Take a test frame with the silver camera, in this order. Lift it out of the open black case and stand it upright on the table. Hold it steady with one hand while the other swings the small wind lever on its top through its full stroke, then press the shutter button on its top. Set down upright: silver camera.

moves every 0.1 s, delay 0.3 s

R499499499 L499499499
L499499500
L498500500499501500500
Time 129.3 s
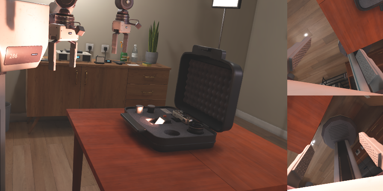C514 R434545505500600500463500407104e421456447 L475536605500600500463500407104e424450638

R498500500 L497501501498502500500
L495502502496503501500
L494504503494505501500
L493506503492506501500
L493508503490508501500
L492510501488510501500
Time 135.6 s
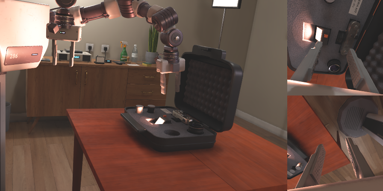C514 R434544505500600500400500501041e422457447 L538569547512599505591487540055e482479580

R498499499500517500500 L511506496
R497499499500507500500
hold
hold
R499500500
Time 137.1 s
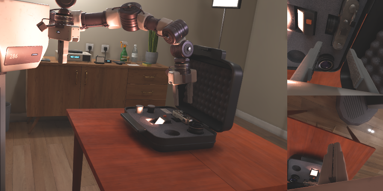C514 R433544505500600500415500553000e422457447 L551578544516599498591486540055e486492573

R498499500500549499500 L508523502497501501500
R498499500500551500500 L502520501498501502500
R498500499501551500500e501502498 L499518500499500502500
R499500499500550500500 L497518499499500502500
R498499499500541500500 L497516499499500502500
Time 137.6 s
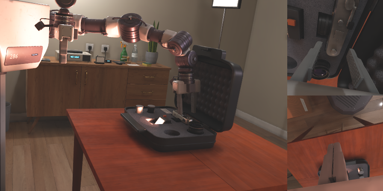C514 R433544505500600500467500594000e420454448 L556589545514599493592490539055e487504567

R498499500500530500500 L496513500499500502500
R498499500500517500500 L496507500
hold
L497501501500500500500
L497501501500500500460
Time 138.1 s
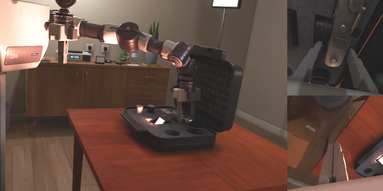C514 R433544505500600500536500593000e420455448 L556597545510599491592495539054e486514561

L497501501500500500460
L497501501500500500460
L498500501500500499460
L497499500500500499460
hold
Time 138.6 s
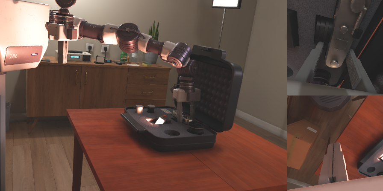C514 R433544505500600500537500593000e420455448 L556598545509599490592495539045e486514561

hold
hold
L497497500
L497490500
L497480500
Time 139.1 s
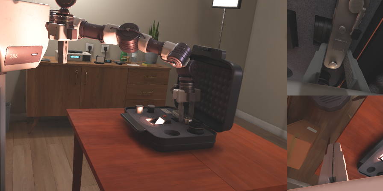C514 R433544505500600500537500593000e420455448 L556598545509599490592495539036e486514561

L496469500501499498500
L493461500502499497500
L490456499503500495500
L488454498503501494500
L488460498503500495500
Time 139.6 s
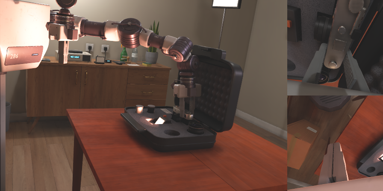C514 R433544505500600500537500593000e420455448 L557591545511599491592493539036e486509563

L490471499502500497500
R499500499 L494485498
hold
L498497500
hold
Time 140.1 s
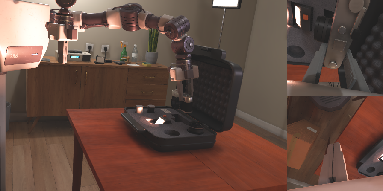C514 R433544505500600500537500593000e420455448 L553573544519598494591484538036e486492576

hold
L496497500
hold
R497499499
hold
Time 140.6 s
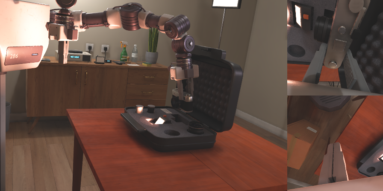C514 R433545505500600500537500593000e420455448 L553573544519598494591485538036e486492576

hold
hold
R501500497501502499500 L493495499501497500500
R503502494501504499500 L489493497501493500500
R506503491502507499500 L485491493500488501500
R507504489503508499500 L481491489500485501500
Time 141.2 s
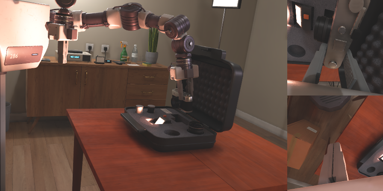C514 R433544505500600500537500593000e420455447 L553573544519598494591485539036e485492576

R510505487503509499500 L479494485500482501500
R511506486503510499500 L479496482500481501500e498498489
R513506485504512499500 L480498480500481501500e497496484
R514507484504513499500 L480497480500481501500e496493481
R514507483504513499500 L480497479500480501500e496495478
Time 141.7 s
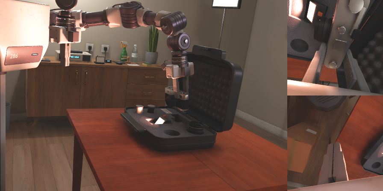C514 R438547500501600504549496587000e419459440 L546571539519598499579486559036e485490576

R514507483504512498500 L480497480500480501500e495494478
R514507483504512498500 L479498479499480501500e496496477
R514506483504512498500 L480497480499481501500e495495477
R514506483503513499500 L480497480499480501500e495497475
R515506483503513499500 L480497480500480501500e494499475
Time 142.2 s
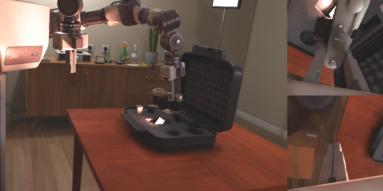C514 R445550493504599510564490576000e418465432 L538571530518598503558487581036e484487569

R515507484504513499500 L480498480500481501500e493498475
R515507484504513498500 L480498480499481501500e493498476
R514507484504512498500 L481497479499481501500e492498476
R514506484504512498500 L480497480499480501500e491497476
R515506484504512499500 L480498480499480500500e492500476
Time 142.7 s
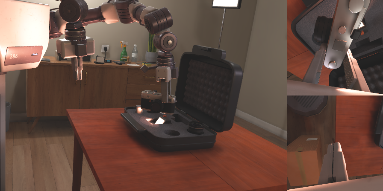C514 R454554484509598516580484557000e414472423 L529571518515599507524490596036e481484558

R515506484504512500500 L480498480499481500500e492501477
R515506484504512500500 L481498480499481501500e490500476
R515506484505512500500 L481498480499480501500e489501475
R514507484505512500500 L480498480499480500500e489501476
R514506484506512501500 L480497480499480500500e489502478
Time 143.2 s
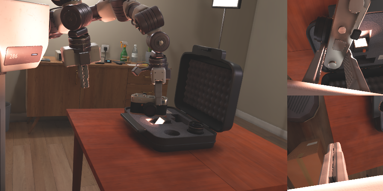C514 R462557476513597520590480538000e412478417 L520571507512599509491492599036e478483548

R514506485506512501500 L481497481499481500500e489502479
R515506485505512501500 L481497481499481500500e488502479
R515506485505512501500 L480498480499481500500e487503477
R515506485505512501500 L481498480499480500500e486503477
R515506485506512501500 L481498481498480500500e488505478
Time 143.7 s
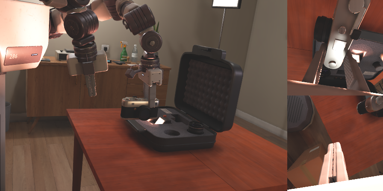C514 R469561468516595526596479519000e410483413 L512571498509599511461493592036e474483540

R515506485506512501500 L482499482498481500500e488505480
R515506485505512501500 L483502484498481500500e489507481
R515506485505512501500 L485504486499481499500e489510480
R515506486505512501500 L487509489499481499500e493516483
R515506486505512501500 L489514491499481499500e495519486
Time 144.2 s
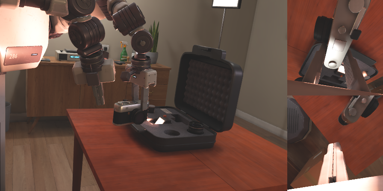C514 R477564460520593532598480497000e409489410 L504571487506599512433496574036e468483530

R514507488505512501500 L492520495498480500500e498520489
R513508491506512500500 L495524498498480499500e499519491
R512509495506511501500 L497527500499481499500e501523494
R510511499506511501500 L497528501499482499500e501524494
R509512504506511502500 L498524502499486499500
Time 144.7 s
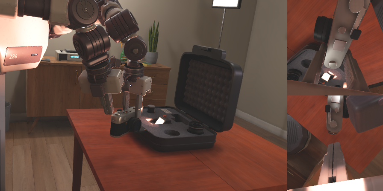C514 R485568453524590536596484475000e409494409 L498578481504599513412498547036e465490523

R507513506506512502500 L499521503499489500500
R505513510506511502500 L498517502
R503515513506510502500 L498515502499498500500
R502513514506508502500 L498508501
R502511513505507502500
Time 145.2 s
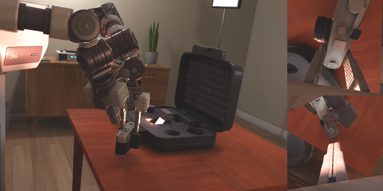C514 R491575452529587541588492454000e410503408 L498593480502599513402499519036e466501521

R501508510504506501500
R500506508503505501500
R499503505
hold
hold
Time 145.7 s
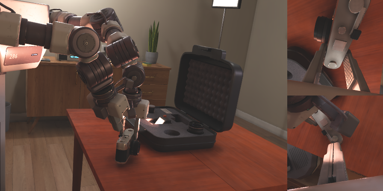C514 R492581458532584544582499442000e410509408 L498596480502599513402499519036e466503521

hold
R499499501
hold
R500499502 L499497504
R501499503
hold
L498497502
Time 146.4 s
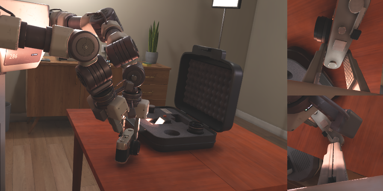C514 R492582458532584544581500441000e411509408 L498596480502599513402499519036e466503521

hold
hold
L499498502
L499500502
L499503502
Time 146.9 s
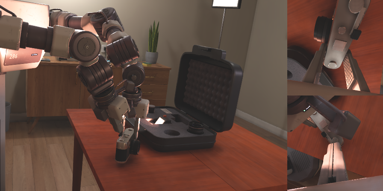C514 R492582458532584544581500441000e411509408 L498596481502599513402499519036e467503522

L499504502
L498504501
L498503501
L498503501
L499503502499500499500
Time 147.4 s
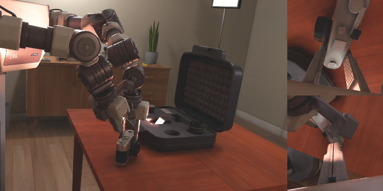C514 R492582458532584544581500441000e411509408 L498598481502599513402499519036e467504521

L498497502499500500500
hold
L499497502
hold
hold
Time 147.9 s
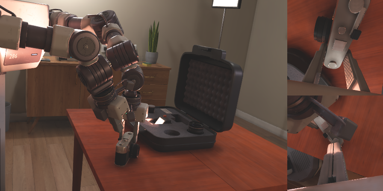C514 R492582458532584544581500441000e411509408 L498600481502599512402499519036e467505522

hold
hold
L499498501
L499499501
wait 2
L499499502500500499510
R499499503 L499498502499500499500
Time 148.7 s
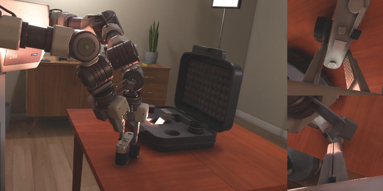C514 R492581458532584544581500441000e411509408 L498600481502599512402499519036e467505521

R500499509 L499498502493499501500
R502499515 L499498501486499503500
R503499520499499500500 L499498501481499503500
R503499519 L499497500481500503500
R501498512 L498497500488500502500
L498498499495500501500
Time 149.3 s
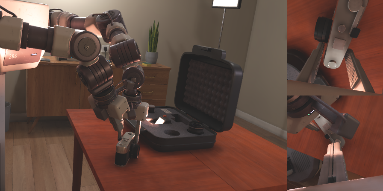C514 R493582461532584544581500441000e412509409 L498599481501600504402500518046e473504529

R498499500
L499500500500500500460
L500500502500500501460
L500499503500500501460
L499499502500500500464
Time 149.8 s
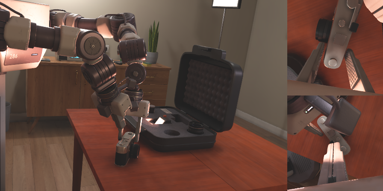C514 R493581466532584544581500442000e414510411 L498599480499599486402501518046e480504544

hold
hold
hold
L499500502
L499501502
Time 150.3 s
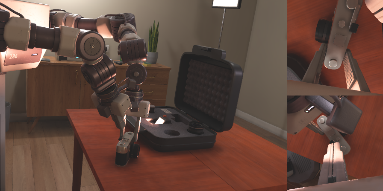C514 R493582466532584544581500442000e414510411 L498599480498599486402500518036e480504544

hold
hold
R502504508501499499500
R504510516502499499500
R505515524503498498500
R506517526504498497500
